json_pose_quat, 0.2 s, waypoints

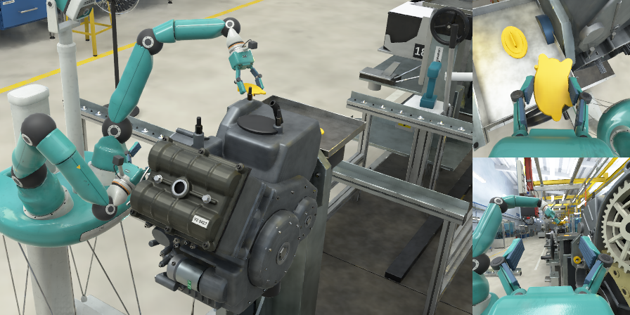R 419 -13 1232, 1 89 46, 100 0 -1, 96. L 477 434 1305, 62 -30 -72, -41 -91 2, 60. Camera 1576 -1288 2133, -49 73 -47, 82 57 4
{"right": {"position": [0.419, -0.013, 1.232], "rotation": [0.605, -0.371, -0.365, -0.603], "gripper": 0.096}, "left": {"position": [0.477, 0.434, 1.305], "rotation": [0.088, 0.909, -0.190, 0.360], "gripper": 0.060}}

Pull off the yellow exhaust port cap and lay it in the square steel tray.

{"right": {"position": [0.419, -0.012, 1.232], "rotation": [0.603, -0.372, -0.365, -0.604]}, "left": {"position": [0.498, 0.484, 1.284], "rotation": [0.054, 0.923, -0.125, 0.360], "gripper": 0.050}}
